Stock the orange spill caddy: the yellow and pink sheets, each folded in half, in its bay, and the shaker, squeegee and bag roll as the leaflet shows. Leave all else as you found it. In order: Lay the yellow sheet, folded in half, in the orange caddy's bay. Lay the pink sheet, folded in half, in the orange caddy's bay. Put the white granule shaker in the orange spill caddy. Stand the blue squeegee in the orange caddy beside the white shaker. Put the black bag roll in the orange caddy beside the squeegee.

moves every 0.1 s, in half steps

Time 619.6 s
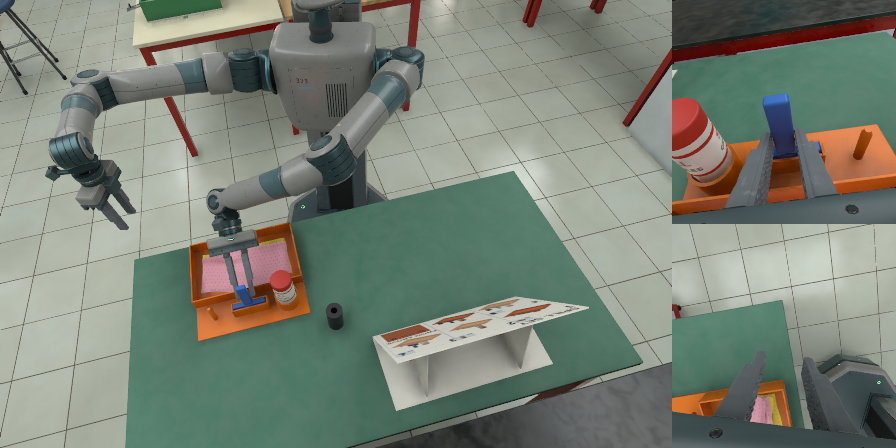C555 R342724417500600499508501600060e319674497 L424754369520556420403500476043e488678423

R552476482497482503528 L503502500500500500540
R564472477497478506500 L502494504500500500514
R577470475495476506500 L499482518
R585470472495472506500 L493466537
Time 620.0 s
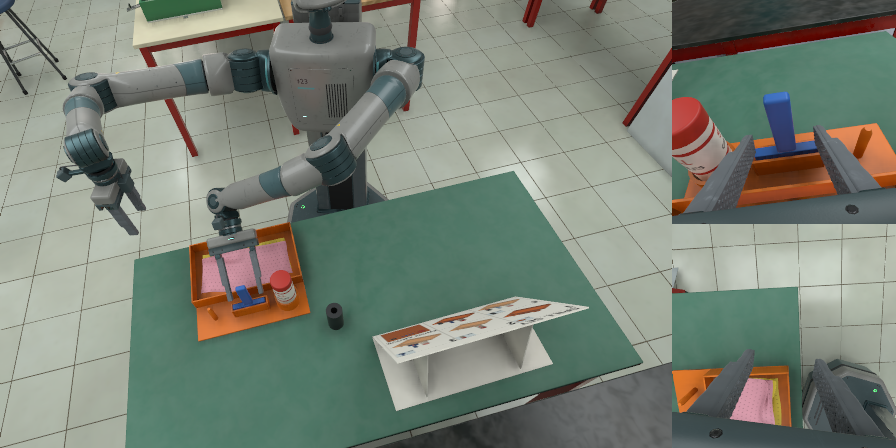C555 R354720412497600497494503600072e322672491 L424752370520556420403500476072e488678423

R591472469495470506500 L490450556
R593478469495470506500 L486436569
R595484467495470506500e532478438 L486420569e488456513
R595490467495470506500 L490406564
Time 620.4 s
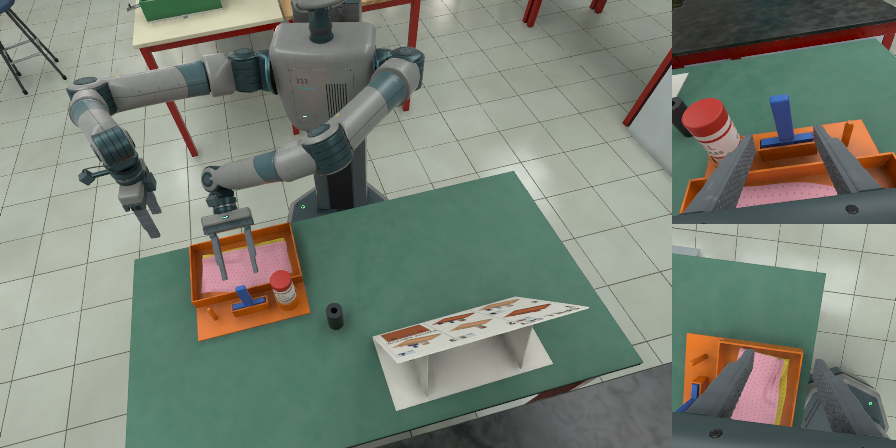C555 R370716406494600493475505597072e326668480 L421741381519557420403500476072e486671425

R596494466493470507500 L509396549503500500500
R596500466492470506500 L536400538506500503500
R596502466493472505500 L576428526511500502500
R596504466495472506500 L609462520516498504500
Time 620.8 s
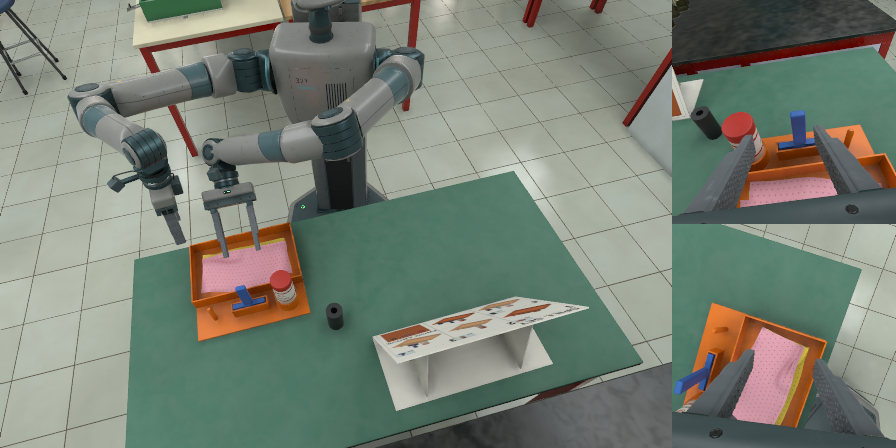C555 R386717400492599488458508591072e333666469 L428726388518560422403500477072e493658424

R597506464495470506500e548490435 L628488517519498503500e620460460
R596508466495470506500e551490438 L635498515520498505500e626454469
R595506467493470505500e552490440 L637500516520498505500e632460474
R596506469493472505500 L637500519521498503500
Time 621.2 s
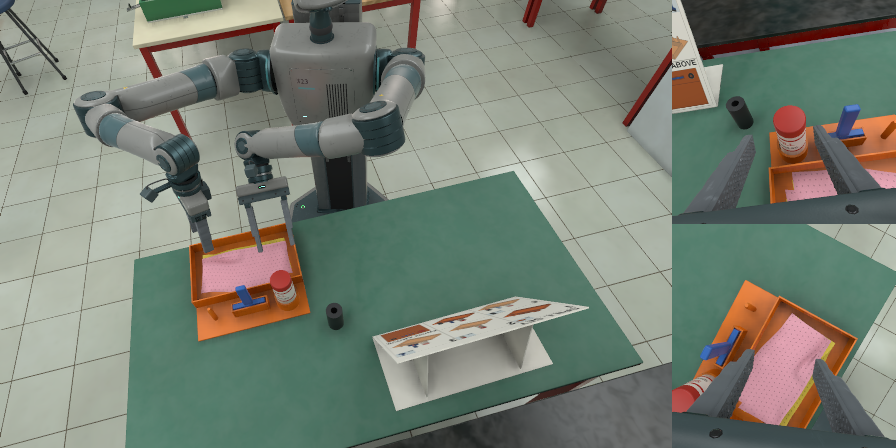C555 R401718394491598484444508582072e342663458 L449725390516568429403499477072e515650418

R595506467495472506500 L637500519523498505500
R596508466495470506500 L638502518523498505500
R596508466495470506500 L639502516523498505500
R596508466492470506500 L638500518521498503500
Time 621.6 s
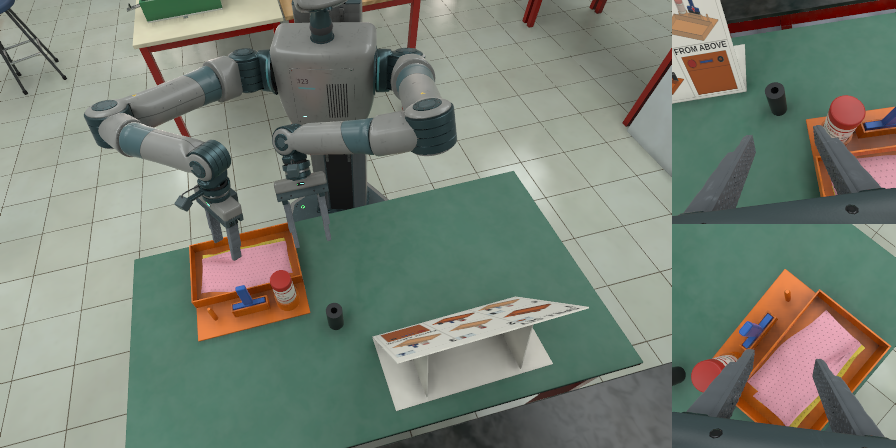C555 R420720387490597478428508569072e353663447 L475725393514578439403499477072e541648415

R596506469492472506500 L637500519521498503500
R596506469492472506500 L637500519521500503500
R598506467495470506500e574496451 L635500518521500503500
R596508466495470506500 L635498518520498505500
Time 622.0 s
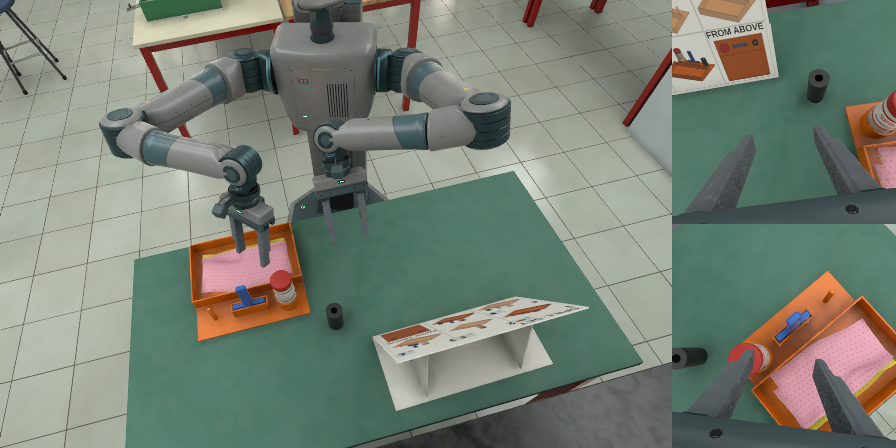C555 R435721381491596473418508557072e366662438 L496725396512585448403500477072e570649419

R596510466495470506500 L634498519520498505500e653514558
R595514467493470505500 L633498521520498505500e652530565
R592516467493470505500 L631498519521500503500e648540572
R592520467493470505500 L631498519521500503500e638544580
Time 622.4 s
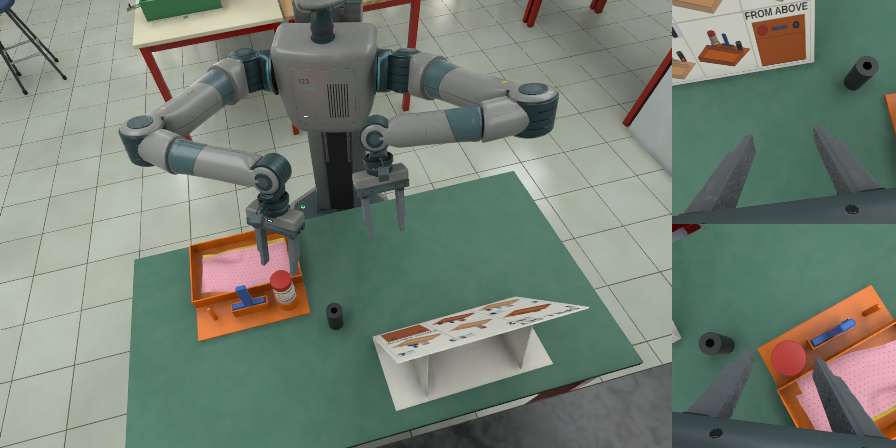C555 R454724374493595468408506538072e379663431 L523725399509592461403499477072e598654430

R591526469492470506500 L632498518521500503500e627538589
R591530469492470506500 L631498519520498505500e616534595
R586534470492470506500 L631496519520498505500
R584536471493472505500 L630496521520500505500
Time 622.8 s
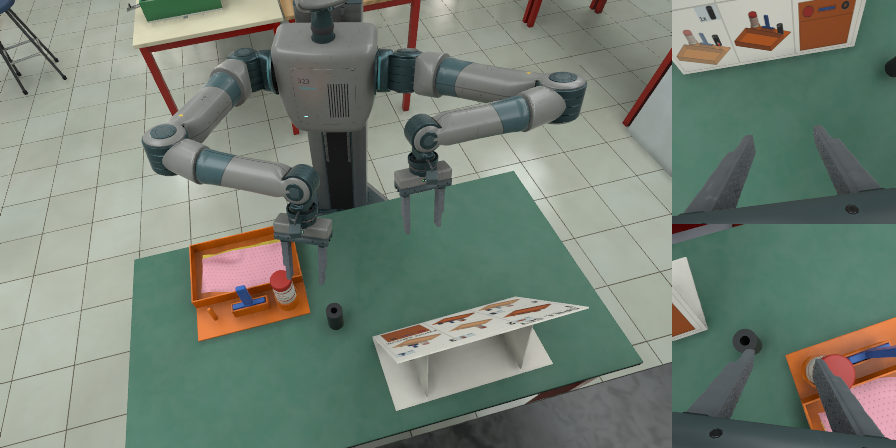C555 R468729369495593464403503523072e392665425 L544725402506596471403499476072e620660448

R578540474495474506500 L628496519520500502500
R570536474493476505500 L624496518520500502500
R557532482494478503500 L604496516517498502500
R543526485496482502500 L580496513511498502500
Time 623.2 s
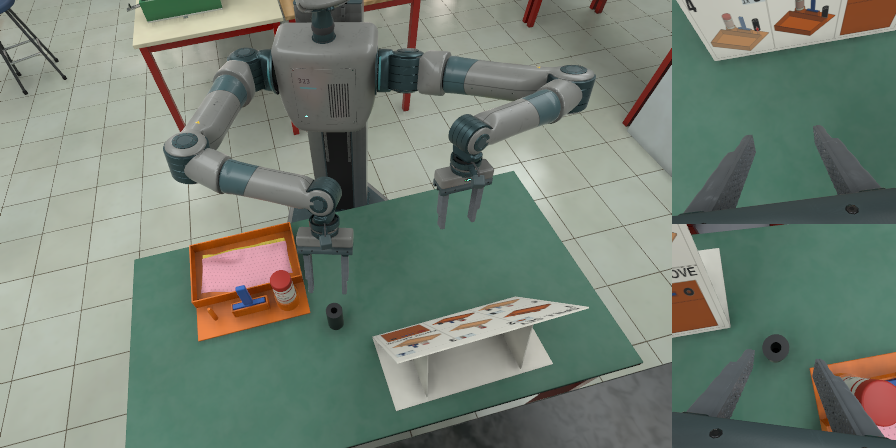C555 R482737364498592461400500506072e404670422 L568725405503599484403499476072e633667464

R525516493 L543496509506500500500
L519496506
hold
hold
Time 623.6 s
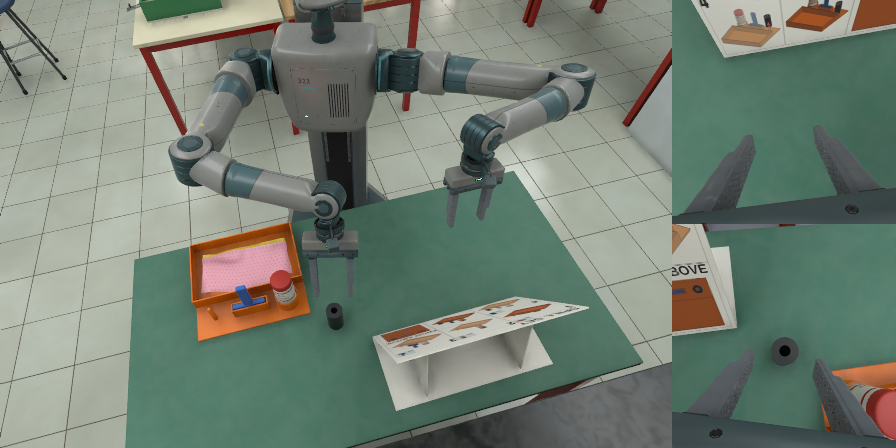C555 R485738363499592460400500503072e406671421 L572724406503599485403500476072e636669468

hold
R498514496 L499498501
R498532490
R496556483
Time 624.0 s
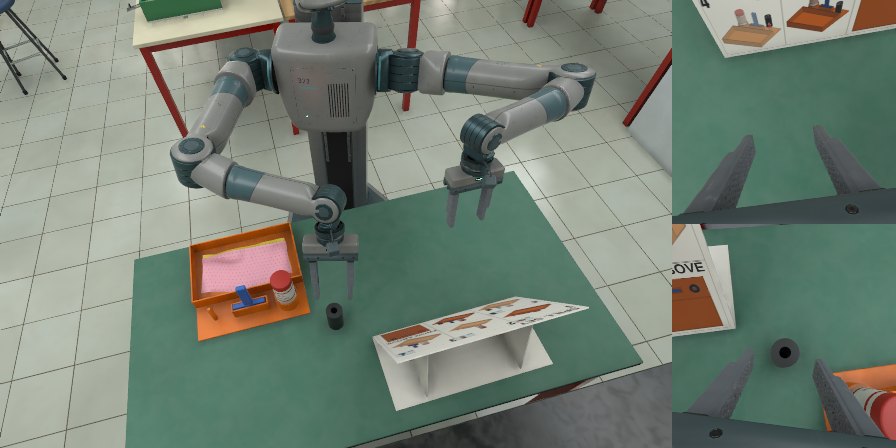C555 R485742362499592460400500503072e407673421 L572724406503599485403500476072e636669468

R495572479497498500500
R496578478497498500500
R496578478
R496566480
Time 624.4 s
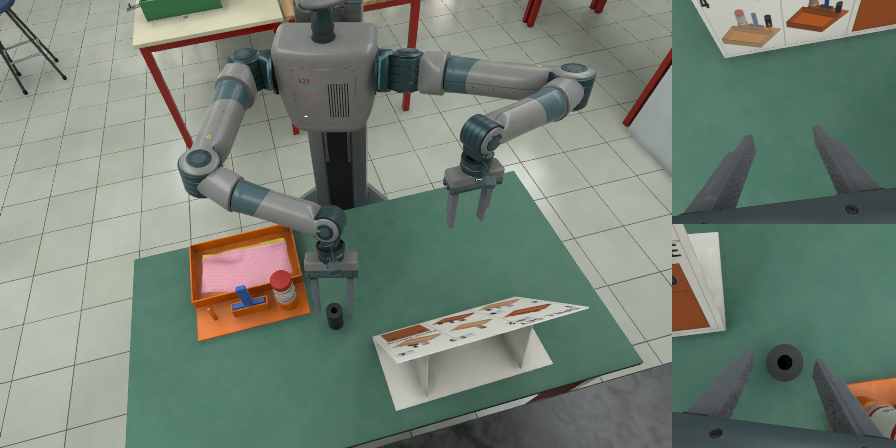C555 R484756357499591459400500502072e408681420 L572724406504599485403500476072e636669468

R496556483
R497544486
R498534487
R498520493
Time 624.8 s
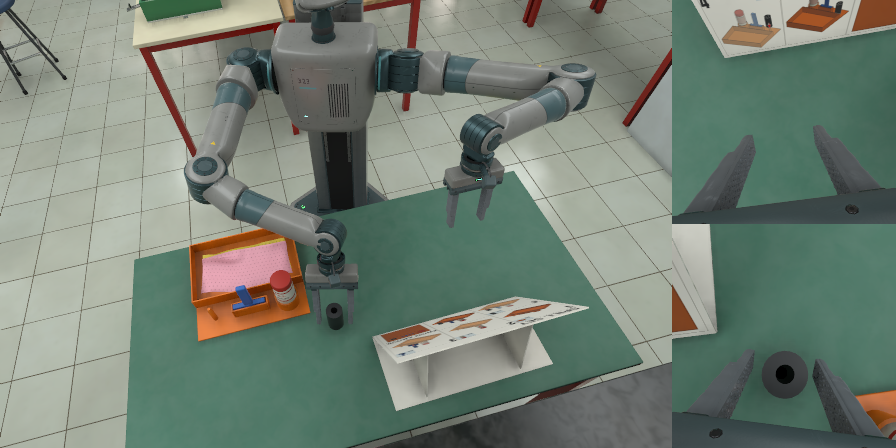C555 R484764354499591459400500502072e410687420 L572724406504599485403500476072e636669468

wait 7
R500496503
hold
hold
hold
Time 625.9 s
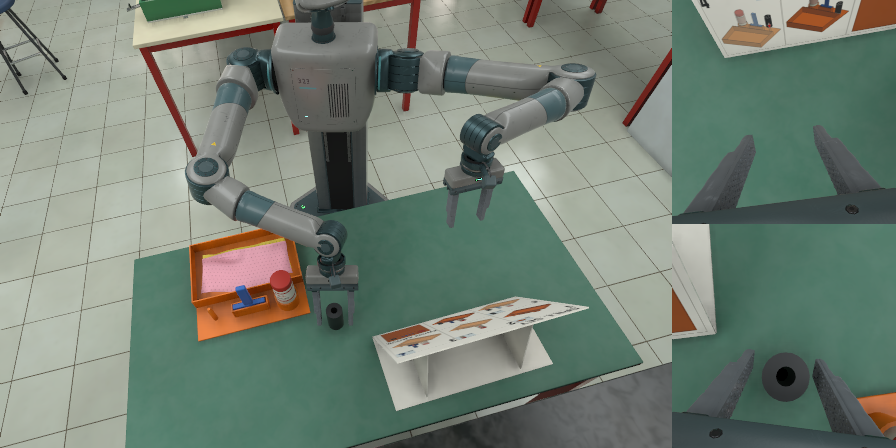C555 R484765354499591459400500502072e410688420 L572724406503599485403500476072e636669468

R499498501500500500460
R499498501500500500460
R497498503500500500460
R497498503
hold
R499498501500500500460
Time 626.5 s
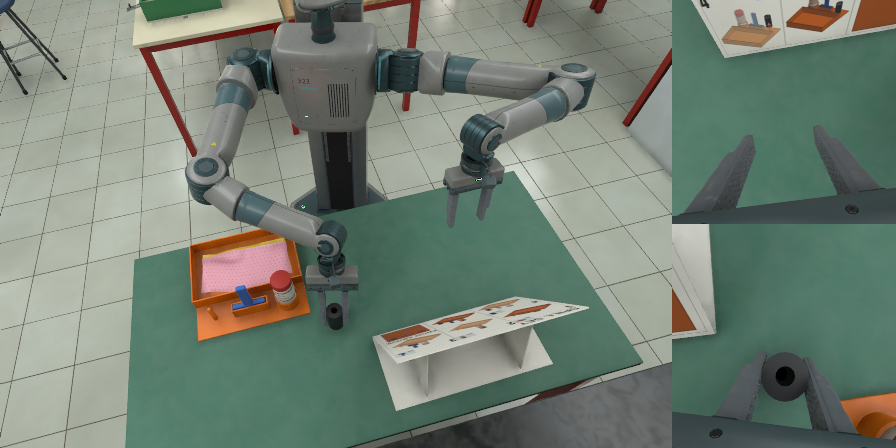C555 R484765354499591459400500502043e410688420 L572724406503599485403500476072e636669468

R499498501500500500490
R499498501500500500490
R499498501500500500490
hold
R499494501
R499476501
R499452501
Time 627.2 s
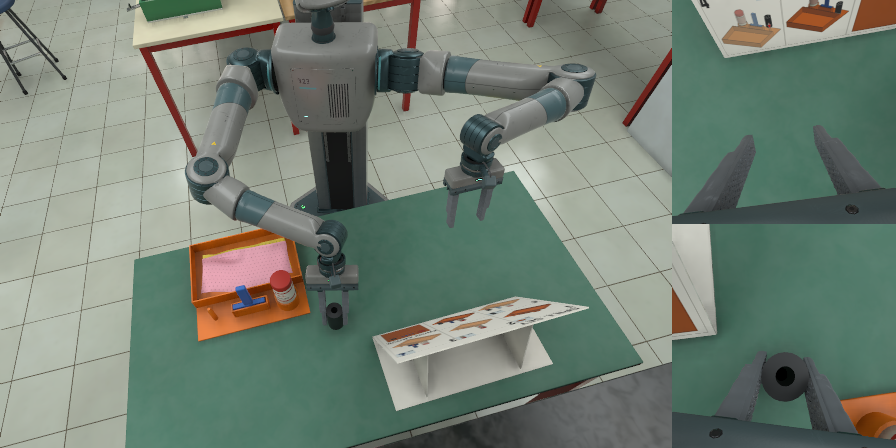C555 R484763354499591459400500502043e410687420 L572724406503599485403500476072e636669468

R496420499
R487402491
R467414459
R446442429
